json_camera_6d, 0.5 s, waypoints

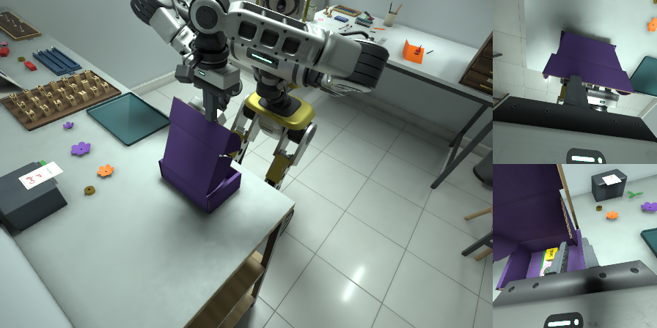R -174 -70 758, -60 77 -23, -78 -50 38, 26. L -78 -109 599, -8 69 71, -78 -49 39, 0. Base. Camera 618, 9 -69 -72
{"right": {"position": [-0.174, -0.070, 0.758], "rotation": [-0.175, -0.405, -0.898, -0.779, -0.501, 0.377], "gripper": 0.026}, "left": {"position": [-0.078, -0.109, 0.599], "rotation": [-0.624, 0.522, -0.581, -0.777, -0.495, 0.389], "gripper": 0.000}, "base": [0.000, 0.000, 0.000]}

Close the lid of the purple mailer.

{"right": {"position": [-0.176, -0.127, 0.799], "rotation": [-0.523, 0.017, -0.852, -0.772, -0.433, 0.465], "gripper": 0.026}, "left": {"position": [-0.067, -0.112, 0.618], "rotation": [-0.624, 0.522, -0.582, -0.777, -0.494, 0.389], "gripper": 0.000}, "base": [0.000, 0.000, 0.000]}
